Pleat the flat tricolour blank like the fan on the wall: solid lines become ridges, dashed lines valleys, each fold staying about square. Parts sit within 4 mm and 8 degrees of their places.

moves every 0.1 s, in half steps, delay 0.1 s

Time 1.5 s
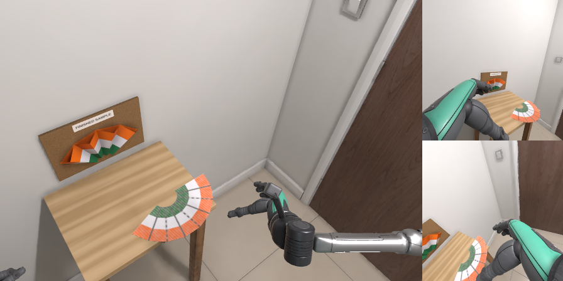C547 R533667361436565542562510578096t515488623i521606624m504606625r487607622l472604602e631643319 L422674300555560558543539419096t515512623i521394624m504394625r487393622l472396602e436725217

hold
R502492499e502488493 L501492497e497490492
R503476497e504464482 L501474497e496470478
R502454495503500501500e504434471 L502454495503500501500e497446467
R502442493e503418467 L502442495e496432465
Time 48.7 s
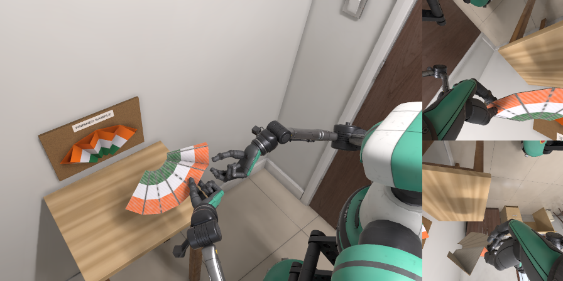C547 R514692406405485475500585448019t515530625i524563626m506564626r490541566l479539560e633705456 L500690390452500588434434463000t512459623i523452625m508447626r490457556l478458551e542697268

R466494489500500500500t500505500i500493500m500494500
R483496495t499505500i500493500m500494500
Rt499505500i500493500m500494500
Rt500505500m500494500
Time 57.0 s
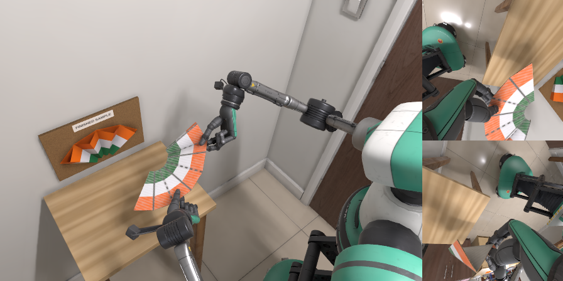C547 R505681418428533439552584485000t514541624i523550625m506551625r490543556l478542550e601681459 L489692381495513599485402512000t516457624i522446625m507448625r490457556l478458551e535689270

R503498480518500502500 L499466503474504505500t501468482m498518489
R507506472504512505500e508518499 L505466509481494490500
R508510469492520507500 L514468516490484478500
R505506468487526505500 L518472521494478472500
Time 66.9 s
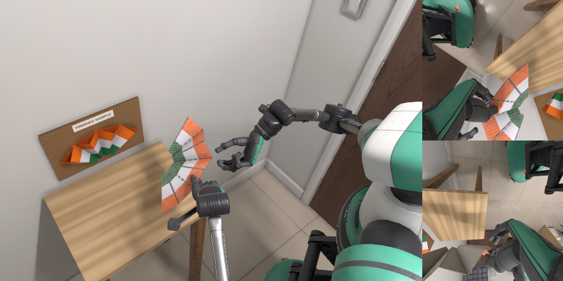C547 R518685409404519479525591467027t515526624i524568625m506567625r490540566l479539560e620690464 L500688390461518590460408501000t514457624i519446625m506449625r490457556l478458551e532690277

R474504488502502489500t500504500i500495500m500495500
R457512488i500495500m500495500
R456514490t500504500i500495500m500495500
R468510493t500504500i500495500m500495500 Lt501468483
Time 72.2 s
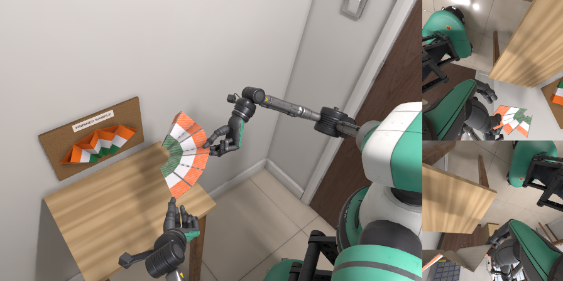C547 R508688420417509446532588466000t515540624i523551625m506550625r490543556l478542551e617692462 L489691370492502600466406499028t515475624i524432625m506432625r490460566l479461559e540690262

L496502548t500497500i500504500m500505500
L498500535t500497500i500504500m500505500
L500498517t500497500i500504500m500505500
Lt500496500i500504500m500505500
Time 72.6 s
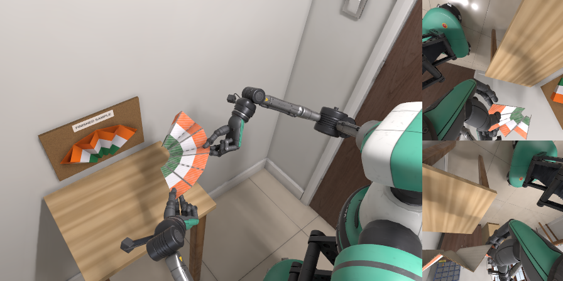C547 R508689420417509446532588466000t515540624i523551625m506550625r490543556l478542551e617692462 L488691379492502600467406499019t515471624i524437625m506438625r490460566l479461559e537692269

Li500505500m500505500
Lt500496500i500505500m500505500
L500500500t500496500i500505500m500505500
Lt500496500i500505500m500505500
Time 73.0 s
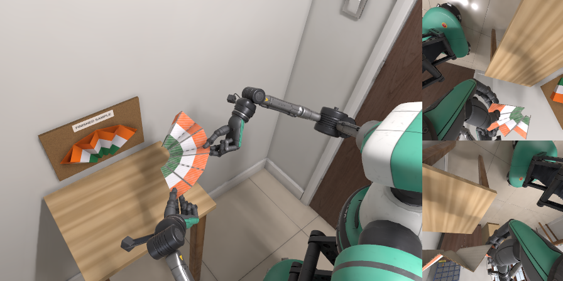C547 R508689420417509446532588466000t515540624i523551625m506550625r490543556l478542551e617692462 L488691379492502600467406499008t515467624i524443625m506444625r490460566l479461559e537692270

Lt500496500i500505500m500505500
Lt500496500i500505500m500503500
Lt500496500
Lt500494498i499503499m499504498
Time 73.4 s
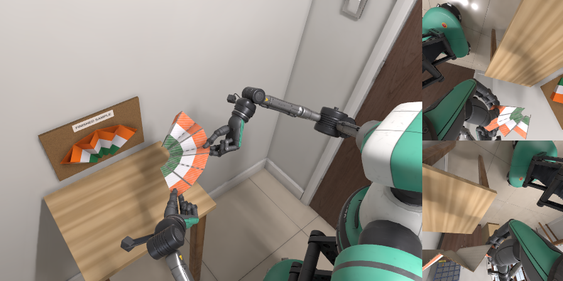C547 R508689420417509446532588466000t515540624i523551625m506550625r490543556l478542551e617692462 L488691379492502600467406499000t515463624i524448626m506449626r490460566l479461559e537692270

Lt502481492i497509495m499510494r500500498l500499498
Lt504470484i496514492m498516490r500500497l501500497
Lt505468483i496515492m498517490r500500497l501499497
Li496516493m497517490r500500497l501499497
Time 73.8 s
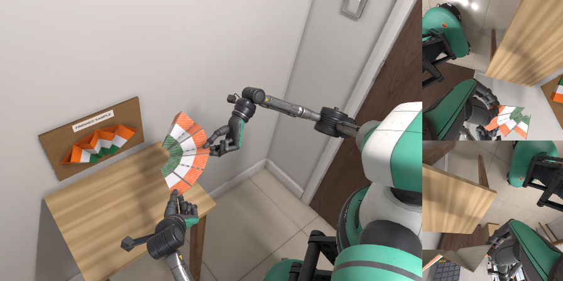C547 R508689420417509445532588466000t515540624i523551625m506550625r490543556l478542551e617692462 L488691379492502600467406499000t515460623i524450624m507450625r490460563l479461557e537692270

Lt504469484i495515493r500500497
Lr500500497l500500498
Li496516492r500500497l500500498
hold
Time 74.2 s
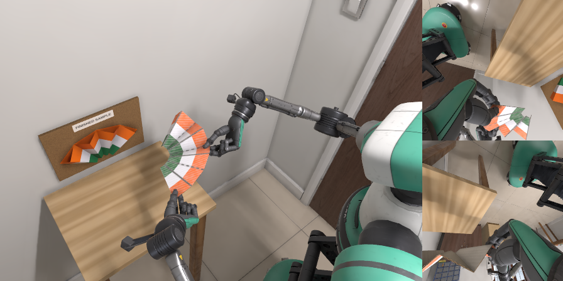C547 R508688420417509445532588466000t515540624i523551625m506550625r490543556l478542551e617692462 L488691379492502600467406499000t516460623i524450625m507450625r490460560l479460554e536692270

Li495515492r500499497l500499498
hold
hold
Lr499499499l500499499
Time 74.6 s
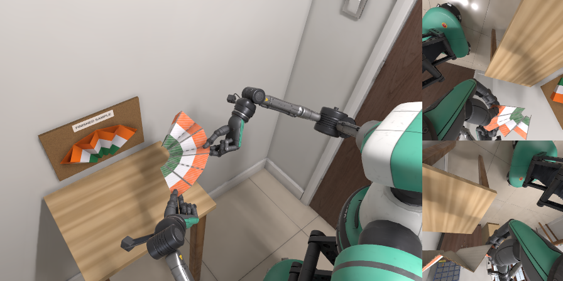C547 R508689420417509446532588466000t515540624i523551625m506550625r490543556l478542551e617692462 L488691379492502600467406499000t515460623i522450625m507450625r490459557l479459552e536692270

hold
R500496500508496499500 L499496498494502506500
R498492501522492501500 L495488498484506514500m497517489r500498499
R494486502533488498500 L492480496476510522500
R494484502537486497500 L491476499473510525500
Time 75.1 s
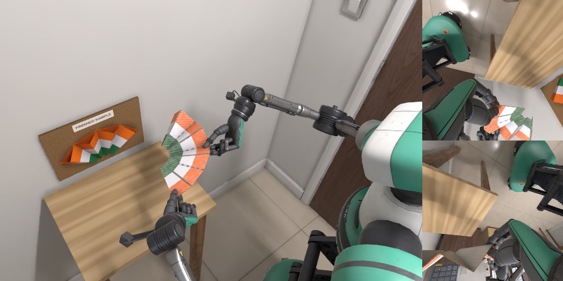C547 R508688420419514444533591475000t515540624i523551625m506550625r490543556l478542551e616690463 L488690379494508599473404507000t515460623i522450625m507451625r490457556l478458551e535690271

R494482500539486496500 L492472503470510524500
R494482500538486495500 L493470505468510522500
R492480496538488495500t503532484 L496468506467510521500
R492478495538488495500 L497468510467510521500
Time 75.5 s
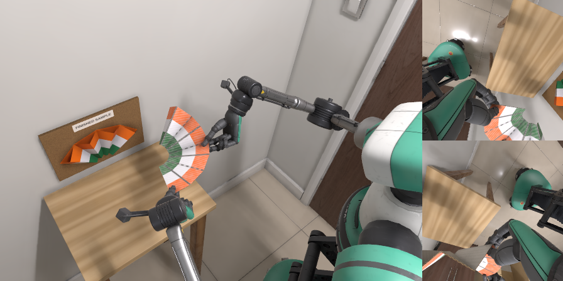C547 R507685421425532442537593503000t515540623i523551625m506550625r490543556l478542551e609683463 L487686379498528596490405528000t515460623i522449625m506451625r490457556l478458551e529683276

R492478490538488493500 L498466513468510518500
R491476488536488489500 L500464517467508514500
R491482488524494491500 L504472516474502505500
R497492491504502494500 L506486511491492493500
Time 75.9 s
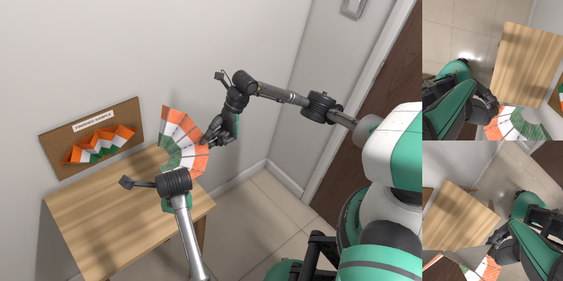C547 R506681420432550447541586529000t515540624i523551625m506550625r490543556l478542551e600674461 L486680381499549587503413549000t515460623i522449625m506451625r490457556l478458551e524675285

R502506495485508499500 L508502504508486480500
R505512496471512502500 L510510498518482474500
R508514497465516504500 L510514498522480473500
R507516495465516504500 L512516498522480473500
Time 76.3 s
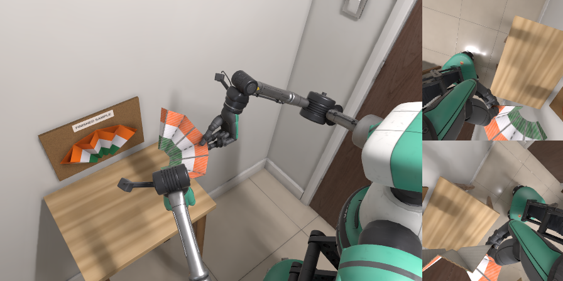C547 R506682419429545446543589517000t515540624i523551625m506550625r490543556l478542551e600675461 L487680381497545589487411544000t515460623i522450625m506450625r490457556l478458551e523675287

R509516495465516504500 L513514500524480472500t504468484i497514494
R506516494466516506500 L513514500525480474500
R506516494466516506500 L513516502525478474500t504468483i496512494
R507516491466516506500e535544498 L516516503523478475500i495507496m498518488
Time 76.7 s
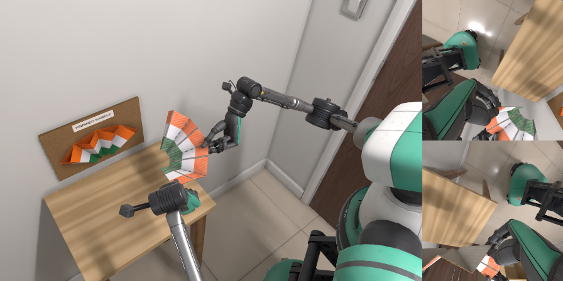C547 R507685418421529446540591491000t515540624i523550625m506550625r490543556l478542551e607683462 L489683381491531595465410526000t514462624i526453624m507450625r490457556l478458551e527681281

R507516491465516504500e537544495 L517514505523478475500
R507514491465516504500 L517512506525478474500i497511495
R505512490465518504500 L518512508525478474500
R506512487466518506500 L518512508525478476500e531538480
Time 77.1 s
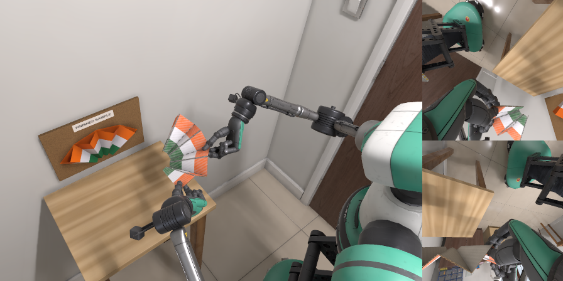C547 R508688417414515450535587465000t514540624i523550625m506550625r490543556l478542551e614691462 L492685382480518596447415505000t514461623i523451625m506450625r490457556l478458551e531687276

R503512486466518506500 L519510510523480477500
R505512485465518504500 L521510511523480477500i498514493
R503510484465518504500 L520508514523478477500
R503508484463518505500 L520508514526476478500
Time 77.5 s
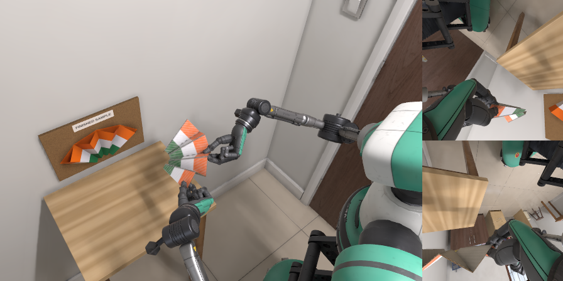C547 R509689414408501460527576441000t514540624i523550625m506550625r490543556l478542551e621698460 L495687384468507595434427484000t514460623i519449625m506450625r490457556l478458551e537694272

R503508484465516504500 L521502518520478478500i501518491m499517489
R504510488468512505500 L526498525510482475500
R503514490472508506500 L528492535501488474500
R502516493477504506500 L530494542495492474500t502470484i498517492m499516490
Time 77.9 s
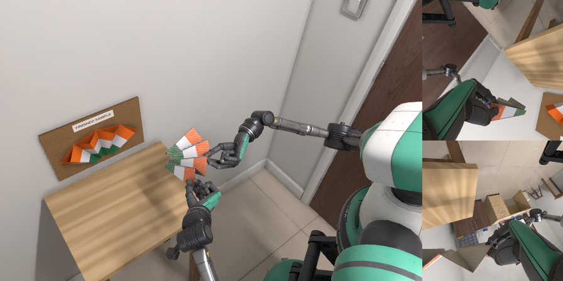C547 R509691412405490470518561423000t514540624i523550625m506550625r490543556l478542551e628704456 L499686387456504590427441466000t516460623i522449625m506451624r490457556l478458551e542698270

R501516496479500508500 L532498546492494477500
R501516496480500509500 L532506548492496484500i497515493
R501514496483500506500 L524508538496498489500m498518488
L514504520i496512494m498519487
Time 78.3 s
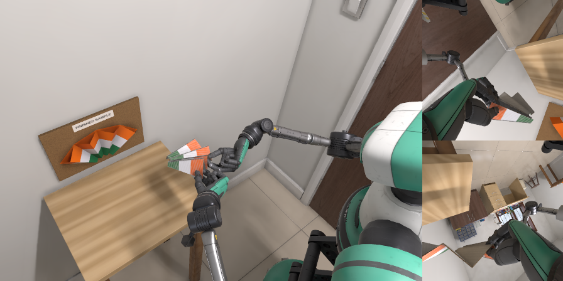C547 R509694411405481474514549414000t515539624i523551625m506549625r490543556l478542551e631710451 L505687396454514587420450466000t515460623i526451625m506449626r490457556l478458551e538699276

Rt503533483m499486491 Li494508496m498521485
R501500496
Lt504471485i496511495m497522485
Li497513494
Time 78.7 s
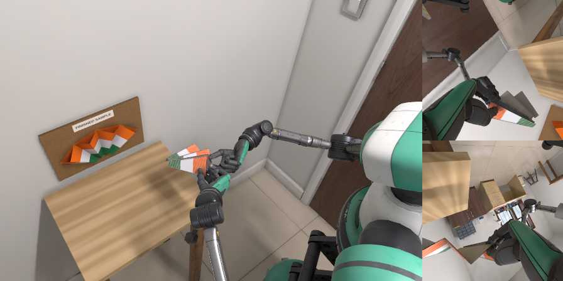C547 R509694411406480474514547413000t515539624i523551626m506548625r490543556l478542551e632712450 L506688398454515587420451466000t514459623i523450625m506448626r490457556l478458551e538699278

hold
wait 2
Li497512494m497523484
hold
hold
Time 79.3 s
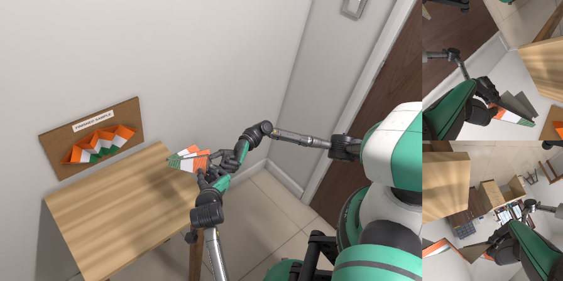C547 R509694411406480474514547413000t515540624i523551626m506548625r490543556l478542551e632712450 L506688398454515587420451466000t514459623i524450625m507448626r490457556l478458551e538699278

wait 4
Rt502533482m499487492
Lt506471485i497511495m497524483
hold
hold
hold
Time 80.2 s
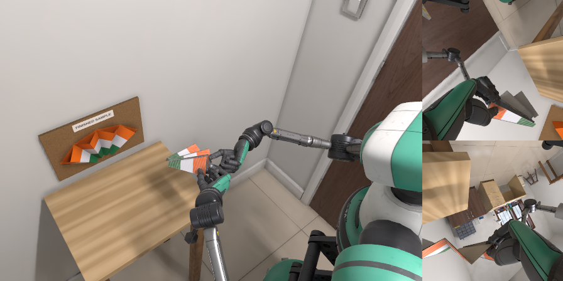C547 R509694411406480474514547413000t515540624i523551626m506549625r490543556l478542551e632712450 L506688398454515587420451466000t515459623i526451625m507448626r490457556l478458551e538699278

Li495510496
hold
hold
Li496512494
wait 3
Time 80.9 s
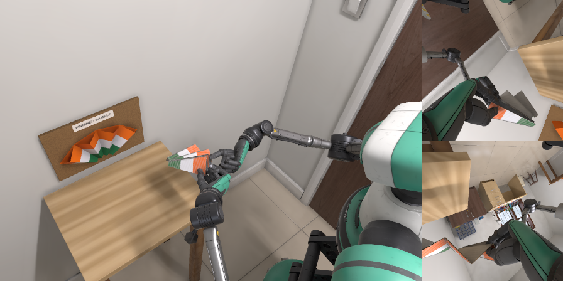C547 R509694411406480474514547413000t515540624i523551626m506549625r490543556l478542551e632712450 L506688398454515587420451466000t514459623i523450625m507448626r490457556l478458551e538699278

Lt506472486m497525482
hold
hold
hold
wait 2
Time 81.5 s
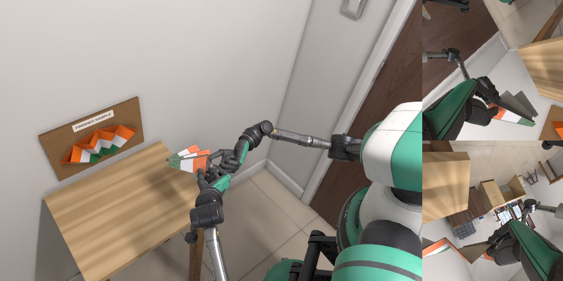C547 R509694411406480474514547413000t515540624i523551626m506549625r490543556l478542551e632712450 L506688398454515587420451466000t514459623i524450625m506448626r490457556l478458551e538699278

hold
hold
hold
hold
hold
Li497511495m497526481
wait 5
Rt501532483i495482491m498488493
hold
hold
Ri494483492m497487492 Lt506472486m497526480
hold
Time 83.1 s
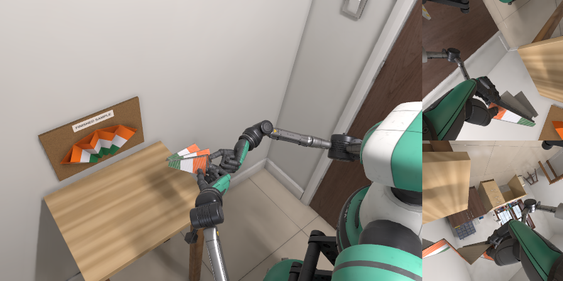C547 R509694411406480474514547413000t516539624i525551625m508548625r490543556l478542551e632712450 L506688398454515587420451466000t515459623i524450625m506448626r490457556l478458551e538699278

hold
Rt501533483i494484492m499488493
hold
hold
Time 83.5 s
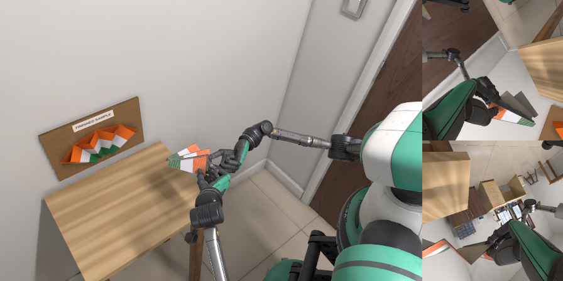C547 R509694411406480474514547413000t515539624i525551626m505548625r490543556l478542551e632712450 L506688398454515587420451466000t515459623i524450625m506448626r490457556l478458551e538699278

Ri494483491m500489493
R499500498 L499498498503500501500
R499496496502502499500 L493496486510496503500
R499492496501506497500 L485496469517492506500
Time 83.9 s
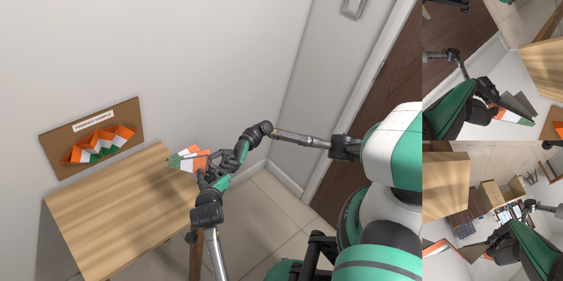C547 R509694411406480474514547413000t515539624i525551625m504548625r490543556l478542551e632712450 L506688398453515587420451465000t515459623i524450625m506448626r490457556l478458551e538699278

R499490498505504496500 L479498461519494510500
R499492504514498497500 L477500461512500515500
R499496515526492501500t501533483i494485493m501487493 L474500465503506520500
R499502522531486504500 L474502469496510525500t505472486i496514493
